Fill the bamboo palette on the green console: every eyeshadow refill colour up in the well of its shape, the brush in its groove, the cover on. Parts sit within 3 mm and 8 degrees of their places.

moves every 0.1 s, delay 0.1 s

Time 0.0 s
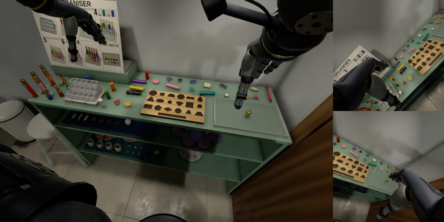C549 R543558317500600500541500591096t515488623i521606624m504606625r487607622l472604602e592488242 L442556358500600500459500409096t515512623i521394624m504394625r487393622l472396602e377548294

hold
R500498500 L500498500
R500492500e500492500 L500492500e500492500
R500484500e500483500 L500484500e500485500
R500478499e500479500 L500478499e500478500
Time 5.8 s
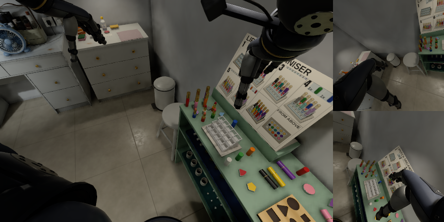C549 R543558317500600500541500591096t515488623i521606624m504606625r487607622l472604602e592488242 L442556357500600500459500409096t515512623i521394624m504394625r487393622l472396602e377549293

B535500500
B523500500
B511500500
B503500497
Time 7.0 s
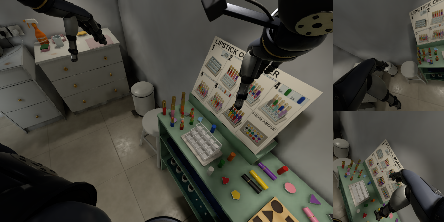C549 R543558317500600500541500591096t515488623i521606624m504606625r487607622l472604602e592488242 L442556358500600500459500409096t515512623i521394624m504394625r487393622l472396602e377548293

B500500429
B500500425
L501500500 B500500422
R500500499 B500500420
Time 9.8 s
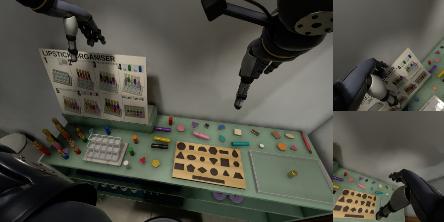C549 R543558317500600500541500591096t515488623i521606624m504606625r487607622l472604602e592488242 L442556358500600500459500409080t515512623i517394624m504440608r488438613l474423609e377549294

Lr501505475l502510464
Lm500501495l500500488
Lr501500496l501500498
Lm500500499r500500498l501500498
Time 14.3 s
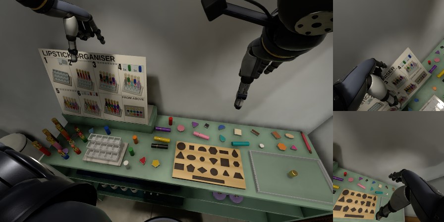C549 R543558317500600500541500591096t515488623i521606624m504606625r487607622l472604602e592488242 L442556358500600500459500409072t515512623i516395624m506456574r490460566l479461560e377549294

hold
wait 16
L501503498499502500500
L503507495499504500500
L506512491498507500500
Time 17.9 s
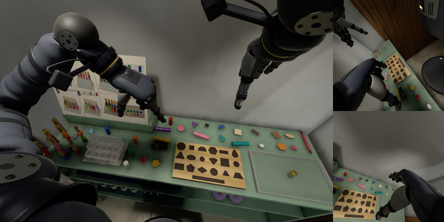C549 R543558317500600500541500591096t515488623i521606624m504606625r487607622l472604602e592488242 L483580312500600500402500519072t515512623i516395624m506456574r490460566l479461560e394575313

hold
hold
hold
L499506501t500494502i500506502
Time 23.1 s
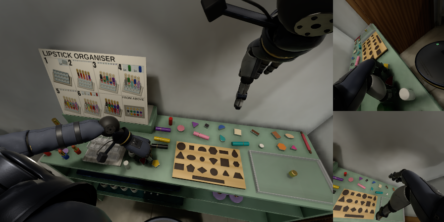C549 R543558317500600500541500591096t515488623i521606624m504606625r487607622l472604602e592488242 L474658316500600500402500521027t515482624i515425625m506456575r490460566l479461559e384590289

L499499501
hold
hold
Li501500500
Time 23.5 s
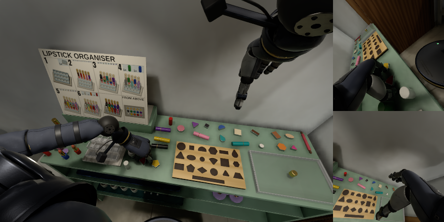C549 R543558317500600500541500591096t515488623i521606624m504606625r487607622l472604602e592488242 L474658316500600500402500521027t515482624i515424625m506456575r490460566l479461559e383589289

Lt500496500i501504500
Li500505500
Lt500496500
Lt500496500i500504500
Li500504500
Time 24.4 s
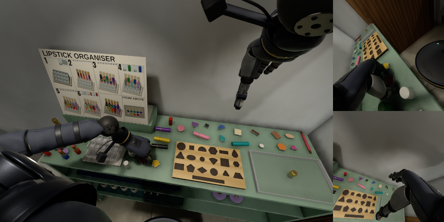C549 R543558317500600500541500591096t515488623i521606624m504606625r487607622l472604602e592488242 L474658316500600500402500521016t515475624i515432625m506456575r490460566l479461559e383589289

Lt499500500i500501500
Lt500496499i501505499m500500499r500500499l500500499
Lt500494498i501506498m500500497r500500497l500500497
Lt501493498i501507498
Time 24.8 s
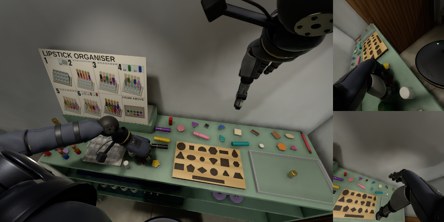C549 R543558317500600500541500591096t515488623i521606624m504606625r487607622l472604602e592488242 L474658316500600500402500521014t515474624i516434625m506456574r490460566l479461559e383589289

Lm500500497r500500497
Lt501494499i500506499m500500497r500500497l500500498
Lm500500497l500499498
Lm500500497r500500497l500499498
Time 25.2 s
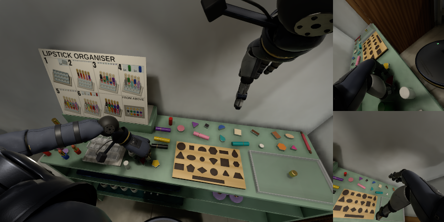C549 R543558317500600500541500591096t515488623i521606624m504606625r487607622l472604602e592488242 L474658316500600500402500521013t515473624i515434625m506456570r490460562l479461556e383589289

hold
Lm500500497r500499498l500499498
L501499500500499500500
L504493500500497500500
L509488499500495500500r500499499
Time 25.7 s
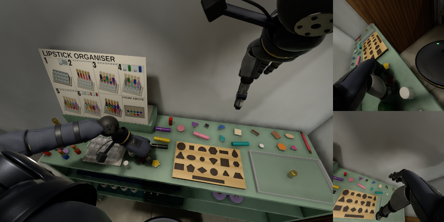C549 R543558317500600500541500591096t515488623i521606624m504606625r487607622l472604602e592488242 L474658316500600500402500521013t515474624i515434625m507456566r490459559l478459553e383589289

L518487500500490500500
L527489500500485500500
L531492499500483500500
L532495499500482500500
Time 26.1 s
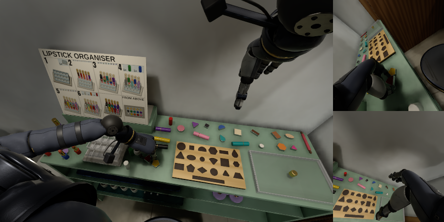C549 R543558317500600500541500591096t515488623i521606624m504606625r487607622l472604602e592488242 L481653316500600500400500506013t515474624i515434625m507456566r490459558l478459553e386593289

L533497499500482500500
L534498499500481500500
L534499499500481500500
L533499500501481500500
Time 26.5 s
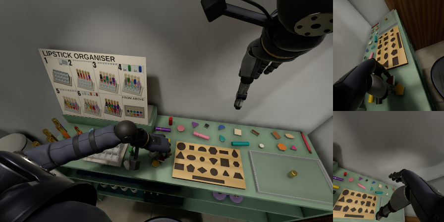C549 R543558317500600500541500591096t515488623i521606624m504606625r487607622l472604602e592488242 L496651316500600500402500478013t515474624i515434625m507456566r490459558l478459553e397609287

L533499500501481500500
L533499500500481500500
L533500499500482500500
L533501499501482501500
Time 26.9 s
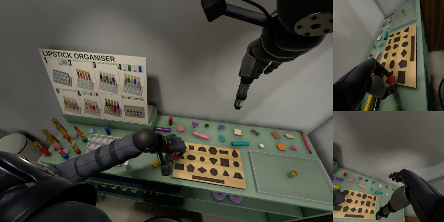C549 R543558317500600500541500591096t515488623i521606624m504606625r487607622l472604602e592488242 L511651316500600500413500451013t515473624i515434625m507456566r490459558l478459553e415624283

L533500500501482501500
L533500500501481500500
L533501499500481500500
L533501499500482500500e542504501
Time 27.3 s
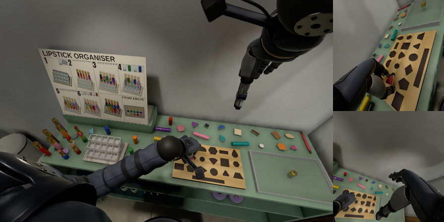C549 R543558317500600500541500591096t515488623i521606624m504606625r487607622l472604602e592488242 L525651316500600500430500429013t515473624i515434625m507456566r490459558l478459553e436632278

L533500499501482500500e537498514
L532501500501482500500e538497509
L531502500500483500500e540499498
L528502499500484500500e538498494
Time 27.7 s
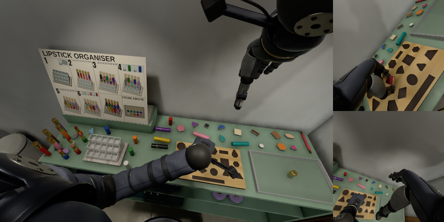C549 R543558317500600500541500591096t515488623i521606624m504606625r487607622l472604602e592488242 L540652316500600500453500412013t515473624i515434625m507456566r490459558l478459553e454633279

L520502499500489500500e526497497
L512503500500494500500e514497502
L505502500501497500500e505498503
hold
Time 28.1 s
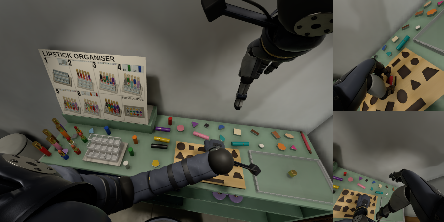C549 R543558317500600500541500591096t515488623i521606624m504606625r487607622l472604602e592488243 L549653316500600500469500405013t515473624i515434625m507456566r490459558l478459553e466632279

hold
hold
L500502499499499500500
L500503500
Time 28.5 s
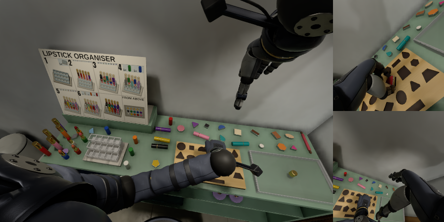C549 R543558317500600500541500591096t515488623i521606624m504606625r487607622l472604602e592488242 L549653316500600501470500405013t515473624i515434625m507456566r490459558l478459553e466632279

L500503500
L499503500
hold
hold
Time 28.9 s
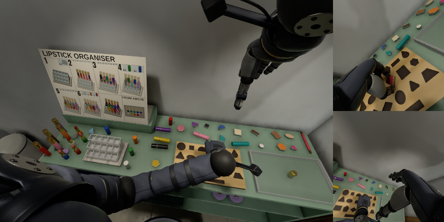C549 R543558317500600500541500591096t515488623i521606624m504606625r487607622l472604602e592488242 L549654316500600500471500404013t515474624i515435625m507456566r490459558l478459553e466632278

hold
L500501500t500495499i501505499
Lt500498500i500502500
Lt500501500i500499500
Lt500502500i500497500
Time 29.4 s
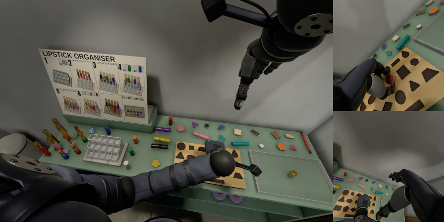C549 R543558317500600500541500591096t515488623i521606624m504606625r487607622l472604602e592488243 L549654316500600500471500404014t515474624i515434625m507456566r490459558l478459553e466632278

Lt500503500i500496500
Li500496500
Lt500502500
Lt501500500i499496501
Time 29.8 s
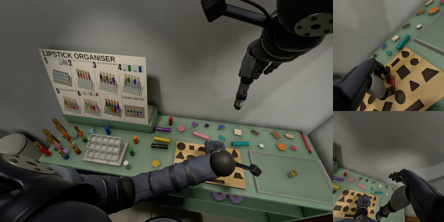C549 R543558317500600500541500591096t515488623i521606624m504606625r487607622l472604602e592488243 L549654316500600500471500404017t515477624i515433625m507456566r490459558l478459553e466632278

Li499496501
Lt500499500i499495501
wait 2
L497495501i500496500
L492489502501500500500i500496500
L479488504502499499500t500501500m500500503r500500502l500500502
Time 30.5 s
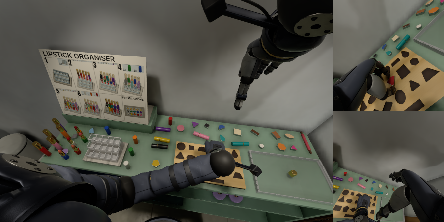C549 R543558317500600500541500591096t515488623i521606624m504606625r487607622l472604602e592488242 L549654316500600500471500404019t515477624i515428626m507456566r490459558l478459553e466632279

L466492505503499498500i500501500m500500505r500500504
L457495506505499498500m500500506l501502503
L454496507505499499500m500500505r500500504l501502503e454502500
L458498507505499499500m500500502r500500502l500500503e456499501
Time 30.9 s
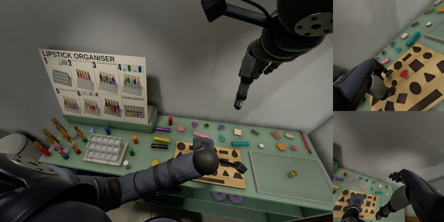C549 R543558317500600500541500591096t515488623i521606624m504606625r487607622l472604602e592488242 L535650318502600505472505404020t515477624i515428625m507456570r490459561l478459555e453633278

L464499507504499499500m500500502r500500502l500500503
L473500505503499500500r500500502
L482500503502499500500
L491500501r500501501l500501501
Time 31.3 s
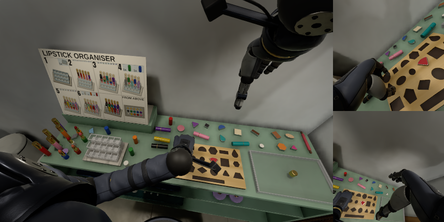C549 R543558317500600500541500591096t515488623i521606624m504606625r487607622l472604602e592488242 L520649321503599511473512404020t515477624i515428625m507457573r490459564l479460559e437632277

Lr500501501
hold
hold
Lt500502501i500497500m500500502
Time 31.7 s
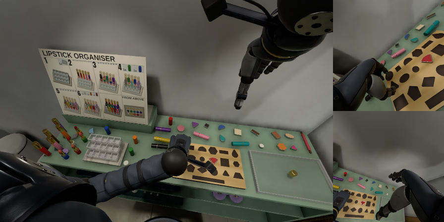C549 R543558317500600500541500591096t515488623i521606624m504606625r487607622l472604602e592488242 L517649321503599512474512404020t515477624i515428625m507457574r490460566l478461560e434632277

Lt499516502i500482499m499497511r499500506l501500501
Lt500537497i502462493m497473535r498493527l501500515
Lt500550486i502456487m497435538r495457547l497479541
Lt500542482i506463485m498421522r498425537l490440540
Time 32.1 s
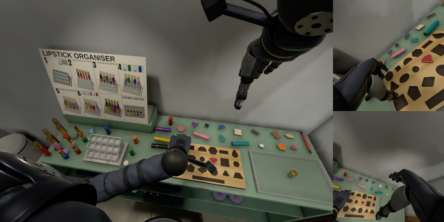C549 R543558317500600500541500591096t515488623i521606624m504606625r487607622l472604602e592488242 L517649321503599512474512404063t515501625i515402623m505445599r488459583l480463568e434632277

Lt498525485i505478488m500442502r499423513l490417509
Lt500509492i504488492m501474494l493433484
Lt501504496m501489495
Lr500489495l501492492
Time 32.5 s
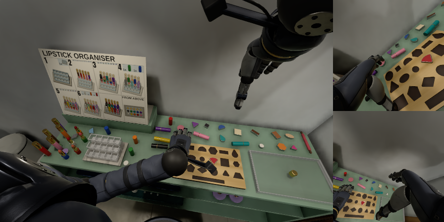C549 R543558317500600500541500591096t515488623i521606624m504606625r487607622l472604602e592488242 L517649321503599512474512404096t514535608i521371608m504375611r488378609l469379589e434632277

Lt500500499i499501501m500497498
Lt500495505i498506507m499511504r500504502l501502502
Lt501488511i496515513m500557502r499541509l501518514
Lt500482514i495517513m501579479r501580488l505561516
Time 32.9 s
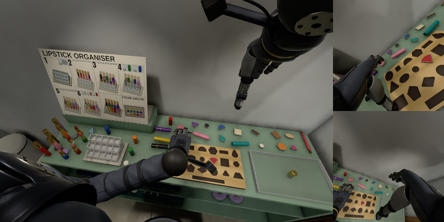C549 R543558317500600500541500591096t515488623i521606624m504606625r487607622l472604602e592488242 L517649321503599512474512404096t515534609i520373611m504378611r487375608l470378586e434632277

Lt500481511i496519510m502567463r502577465l509580488
Lr503546456l508562461
Lt500493503r502514472l504526459
Lm501502494l501504482
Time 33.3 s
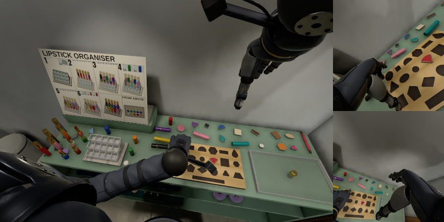C549 R543558317500600500541500591096t515488623i521606624m504606625r487607622l472604602e592488242 L517649321503599512474512404073t515513622i515397625m505455579r489459575l479461572e434632277

Lm501501496
Lr500500498l501500498
Lr500500498l501500498
L503500502500502501500t500492501i500508500r500500496l500499497
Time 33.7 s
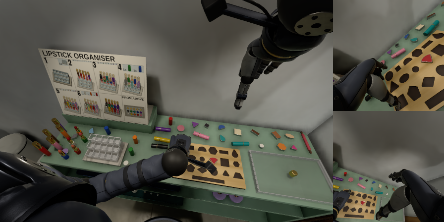C549 R543558317500600500541500591096t515488623i521606624m504606625r487607622l472604602e592488242 L517649321503599512474512404070t515512623i515398625m506456574r490460569l479461562e434632277

L508500506500504502500t500488501i500511500
L515500511500507503500t500487501i500511500
L523500516500511505500t500487500i500511500
L529500520501514507500t500487500i500511500
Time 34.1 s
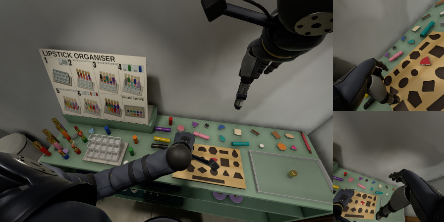C549 R543558317500600500541500591096t515488623i521606624m504606625r487607622l472604602e592488242 L522649325500599512466511407052t515500624i515410625m507456574r490460566l479461560e437632280

L531500522501516507500t500488500i500505500
L532500522502516507500t500495500i500504500e523488529
L532500522502516507500t500501500i500501500e523486528
L532501522503516506500t500498500i500506500m500500499r500500499l500500499e523486525
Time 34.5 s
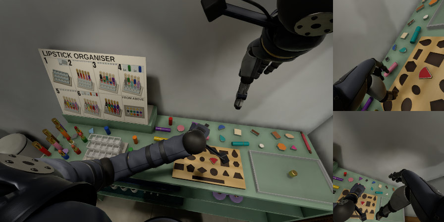C549 R543558317500600500541500591096t515488623i521606624m504606625r487607622l472604602e592488242 L535649335491598515443508418036t515488624i515418625m507456574r490460566l479461560e448628292

L532502522503516506500t500498500i500502500m499500500r500499500l500501500
L532502522503516506500t500497500i500503500
L532502522504517506500i500499500m500500501r500500501
L532503521505517505500l501500500
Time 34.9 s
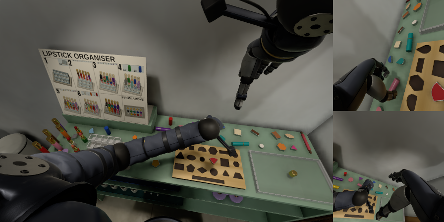C549 R543558317500600500541500591096t515488623i521606624m504606625r487607622l472604602e592488242 L549650345486597522425504434033t515487624i515422625m506456574r490459566l478461560e459622303

L532504521505517505500
L531505521505516505500i500499500
L528506519505515504500
L522507515504512503500
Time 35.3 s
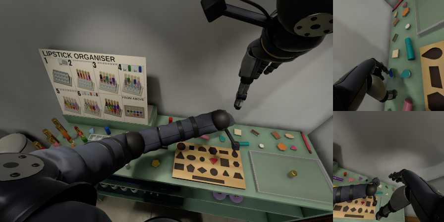C549 R543558317500600500541500591096t515488623i521606624m504606625r487607622l472604602e592488242 L563652355484593533411500455033t515486624i515421625m506456574r490460566l479461560e470614310

L515507511503509502500
L509505506502505500500
L503503502
hold
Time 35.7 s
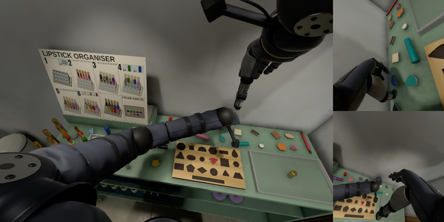C549 R543558317500600500541500591096t515488623i521606624m504606625r487607622l472604602e592488242 L569654359485591538406499465033t515486624i515420625m506456574r490460566l479461560e476610311

hold
hold
L500506500t500495500i500505500
L500512499
L500509499t500495500i500505500
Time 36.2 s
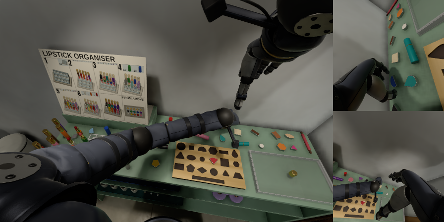C549 R543558317500600500541500591096t515488623i521606624m504606625r487607622l472604602e592488242 L569656359486591538406500465032t515486624i515421625m506456574r490460566l479461560e476610311

Lt500496500i500505500
Lt500496500i500505500
Lt500496500i500505500
L500500500t500496500i500505500
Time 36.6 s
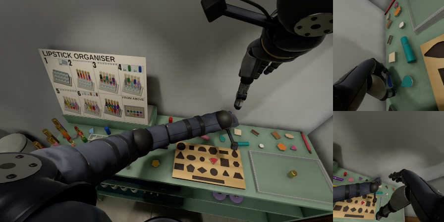C549 R543558317500600500541500591096t515488623i521606624m504606625r487607622l472604602e592488242 L569658359486591538406500465023t515480624i515428626m506456574r490460566l479461560e477611310

Lt500499500i500503500
Lt500496499i500504499m500500499r500500499
Lt500494498i501507498m500500497r500500497l500500498
L499499499500501500500t500494499
L497494497500502500500t500493499i501507499m500500497r500500497l501500497
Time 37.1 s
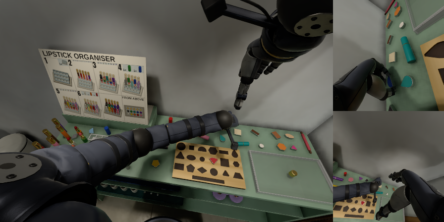C549 R543558317500600500541500591096t515488623i521606624m504606625r487607622l472604602e592488242 L569658359486591538406500466020t515478624i515431625m506456573r490460565l479461559e477611310

L493488493500503500500t500492499m500500497r500500497
L484486484500507500500i500506499m500500497r500500497l501499497
L475488475500511500500m500500497r500500497
L469491469500514500500e455506505
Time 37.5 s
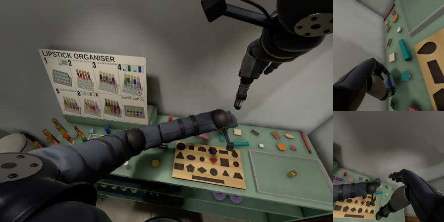C549 R543558317500600500541500591096t515488623i521606624m504606625r487607622l472604602e592488242 L564653354489591539404500474019t515478624i515431626m506456569r490460561l479461555e470612312

L466493466500516500500t501493499i501507499m500500497r500499498l500499498
L464496464500516501500
L465499464499516501500
L468502467499515500500r499499499
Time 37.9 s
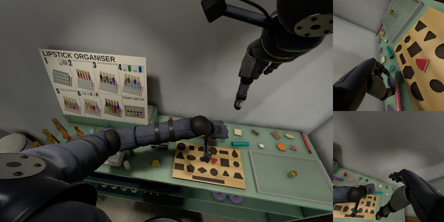C549 R543558317500600500541500591096t515488623i521606624m504606625r487607622l472604602e592488242 L550650339499591542400500497019t515478624i515430626m507456566r490459559l479460553e450614312

L473504472499513500500
L481507480499509501500
L489508489500505501500
L495506495
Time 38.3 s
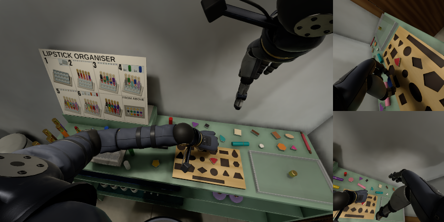C549 R543558317500600500541500591096t515488623i521606624m504606625r487607622l472604602e592488242 L540652328505591541401500513019t515478624i515431626m507456566r490459559l479459553e436614311

L499501499499501500500
hold
hold
L500502500
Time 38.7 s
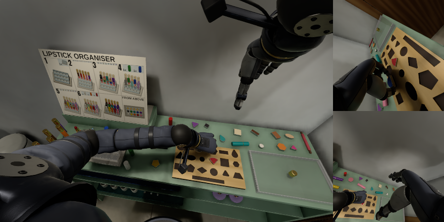C549 R543558317500600500541500591096t515488623i521606624m504606625r487607622l472604602e592488242 L539653327506591540401500515019t515478624i515431626m507456566r490459559l479459553e434614311

L501504500
L501504500
hold
L499501500
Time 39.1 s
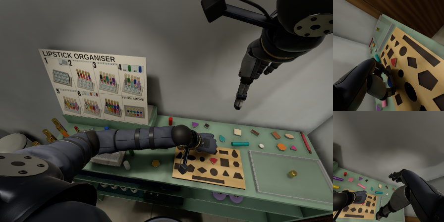C549 R543558317500600500541500591096t515488623i521606624m504606625r487607622l472604602e592488243 L540654327506591540401500515019t515478624i515431626m507456566r490459559l479459553e434614311

hold
Lt500495499i500505499
Lt500498500i500502500
Lt500501500i500499500
Lt500502500i500498500
Lt500503500i500496500
Lt500504500i500495500
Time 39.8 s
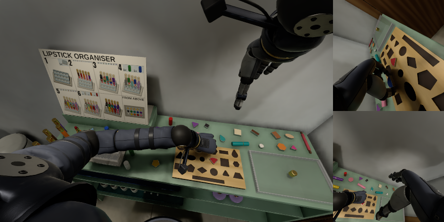C549 R543558317500600500541500591096t515488623i521606624m504606625r487607622l472604602e592488243 L539654327506591540401500515022t515479624i515430626m507456566r490459559l479459553e434614311

Lt500504500i500493500m500500504r500501503l500501502
Lt500504500i501493500m500500506r500502503l500501504
Li500498500m500500506r500502504
Li500501500m500500505r500501503l500500503
